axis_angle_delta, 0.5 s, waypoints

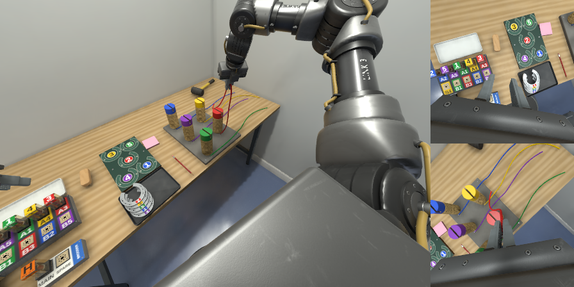R 624 -443 1110, 38 -14 -92, -33 -94 0, 5. L 536 298 1088, 38 -13 -91, -31 -95 0, 33. Base. Camera 116 -42 1428, 56 -36 -74, -54 -84 0

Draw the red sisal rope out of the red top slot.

right position: -10.4 -5.0 -3.1; rotation: 0.52 0.86 0.00 1.0; gripper: 0.0
left position: 0.0 0.0 0.0; rotation: 0.79 -0.57 0.24 0.1
base: 0.0 0.0 0.0
